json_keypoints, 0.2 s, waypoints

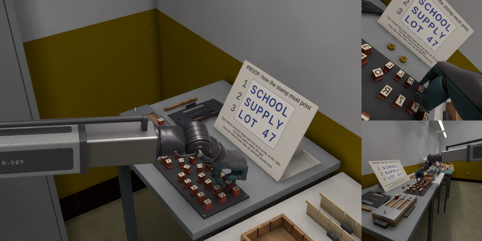R 764 -91 30, 0 0 -100, 99 12 0, 5, tips 15 31 122, 16 65 123, 7 36 87, -9 32 78, -18 32 70. Base. Camera 237 -1026 963, 32 76 -56, 91 -41 -4
{"arm": {"points": [764.5, -91.8, 150.3, 752.3, -92.8, 30.3, 776.7, -89.7, 30.3], "thumb": [15.0, 30.8, 121.6], "index": [15.6, 64.6, 122.6], "middle": [6.6, 36.3, 86.8], "ring": [-8.8, 31.5, 78.2], "little": [-18.4, 31.8, 70.3]}, "base": [0.0, 0.0, 0.000]}

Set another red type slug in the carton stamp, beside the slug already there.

{"arm": {"points": [764.5, -91.9, 150.3, 754.6, -92.6, 30.3, 774.4, -90.1, 30.4], "thumb": [15.0, 34.7, 121.6], "index": [15.6, 61.6, 121.6], "middle": [6.5, 36.4, 86.2], "ring": [-9.2, 31.6, 76.5], "little": [-18.0, 32.6, 70.2]}, "base": [0.1, 0.1, 0.000]}
